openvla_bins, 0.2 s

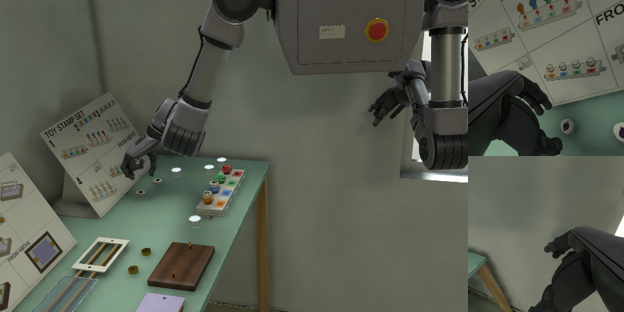R 426 -119 1567, -53 73 43, 20 -38 90, 96, tips 15 -12 123, 26 105 124, 5 106 125, -16 106 122, -40 102 103. L -290 55 1632, 5 92 40, 99 -10 11, 44, tips 15 -17 124, 23 -77 126, 5 -76 125, -11 -40 66, -27 -38 59. Base. Camera 759, -4 -92 -39

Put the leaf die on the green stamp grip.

128 128 128 128 128 128 255 128 128 128 128 128 128 128 128 128 128 128 128 128 128 128 121 142 136 128 98 114 117 128 128 128 128 128 128 128 128 128 128 128 128 128 128 128 128 128 128
